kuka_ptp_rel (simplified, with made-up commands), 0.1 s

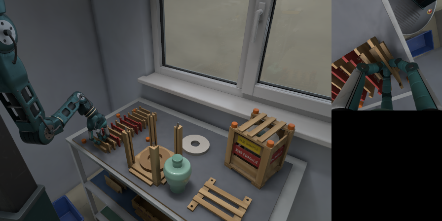R joints 0 -2 95 -40 -92 -92, 366 -71 61, 0 0 -100, 0 100 0, 2, tips 0 -7 150, 12 7 152, -6 4 150. Torso joints 823. Base. Camera -435 -560 775, 83 15 -53, 16 -99 -4

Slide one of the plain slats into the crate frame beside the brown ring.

PTP_REL {A1 0.82, A2 -0.60, A3 3.48, A4 0.88, A5 -2.83, A6 0.65}
GRIP(5.9)
SET_middle({middle_x -1.1, middle_y -0.7, middle_z -0.3})
